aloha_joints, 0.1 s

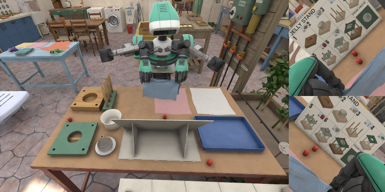R joints 107 51 -71 123 -110 91 -117, 497 -116 205, 1 0 -100, 100 10 1, 0, tips 15 33 124, 19 46 124, 5 45 124, -12 47 121, -27 80 109. L joints 88 37 -51 121 58 -104 55, 494 73 205, 1 1 -100, -98 20 -1, 0, tips 11 -44 124, 21 -52 126, 4 -63 124, -12 -51 122, -28 -54 109. Torso joints 163. Base. Camera 1251 -102 696, -77 -5 -63, -3 100 -3
[1.542, 0.643, -0.897, 2.105, 1.020, -1.809, 0.953, 0.00, 0.011, -0.044, 0.124, 0.021, -0.052, 0.126, 0.004, -0.063, 0.124, -0.012, -0.051, 0.122, -0.028, -0.054, 0.109, 1.869, 0.894, -1.236, 2.140, -1.922, 1.593, -2.049, 0.00, 0.015, 0.033, 0.124, 0.019, 0.046, 0.124, 0.005, 0.045, 0.124, -0.012, 0.047, 0.121, -0.027, 0.080, 0.109, 0.163, 0.000, 0.000, 0.000]

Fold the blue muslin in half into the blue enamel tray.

[1.542, 0.642, -0.897, 2.105, 1.020, -1.809, 0.954, 0.00, 0.017, -0.060, 0.118, 0.020, -0.039, 0.121, 0.005, -0.062, 0.124, -0.012, -0.052, 0.122, -0.028, -0.054, 0.109, 1.869, 0.895, -1.236, 2.140, -1.922, 1.593, -2.050, 0.00, 0.017, 0.046, 0.120, 0.019, 0.038, 0.121, 0.004, 0.041, 0.123, -0.012, 0.047, 0.121, -0.027, 0.079, 0.109, 0.164, 0.013, 0.057, 0.000]
